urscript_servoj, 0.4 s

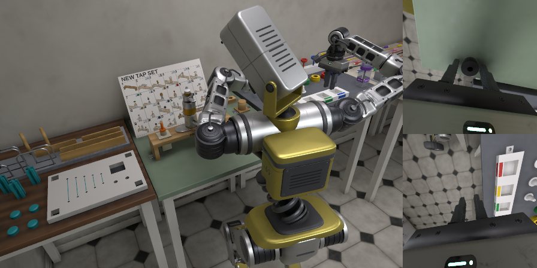R joints 127 77 -103 107 -75 110 105, 361 -380 981, 0 0 -100, 96 29 0, 20. L joints 105 -18 -113 76 113 -68 9, 353 -158 796, 0 0 -100, 98 21 0, 49. Torso joints 285. Base. Camera -628 356 1535, 82 -13 -56, -21 -97 -8
servoj([2.2182, 1.3412, -1.7944, 1.8725, -1.3038, 1.9119, 1.8375]) # right
rq_move(208) # right
servoj([1.8398, -0.3187, -1.9674, 1.3202, 1.9676, -1.1859, 0.1523]) # left
rq_move(141) # left
set_torso([0.285])
set_base([0.000, 0.000, 0.0000])

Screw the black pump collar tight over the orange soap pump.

servoj([2.2199, 1.3399, -1.7933, 1.8705, -1.3023, 1.9144, 1.8375]) # right
servoj([1.8414, -0.3170, -1.9645, 1.3214, 1.9662, -1.1879, 0.1538]) # left
rq_move(185) # left
set_torso([0.284])
set_base([0.000, 0.000, -0.0002])
